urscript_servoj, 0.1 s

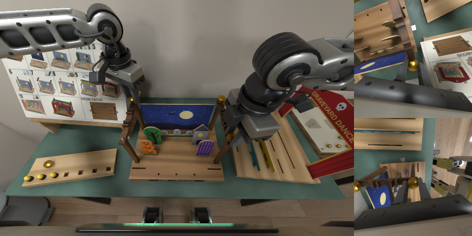R joints 92 49 -89 137 -87 91 168, 290 -148 221, 0 0 -100, -99 -16 0, 26. L joints 97 40 -96 103 -85 87 -147, 439 151 223, 0 0 -100, 50 87 0, 26. Torso joints 421. Base. Head 0 52. Camera 115 0 527, 62 0 -79, 0 -100 0
servoj([1.6094, 0.8617, -1.5471, 2.3886, -1.5111, 1.5890, 2.9360]) # right
rq_move(195) # right
servoj([1.6938, 0.6989, -1.6722, 1.8011, -1.4864, 1.5230, -2.5653]) # left
rq_move(195) # left
set_torso([0.421])
set_base([0.000, 0.000, 0.0000])
set_head([0.0010, 0.9088])

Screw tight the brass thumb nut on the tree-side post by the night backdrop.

servoj([1.6095, 0.8625, -1.5465, 2.3886, -1.5103, 1.5890, 2.9316]) # right
rq_move(216) # right
servoj([1.7033, 0.6959, -1.6841, 1.7970, -1.4811, 1.5165, -2.3890]) # left
rq_move(161) # left
set_torso([0.420])
set_base([0.000, 0.000, 0.0002])
set_head([0.0005, 0.9077])
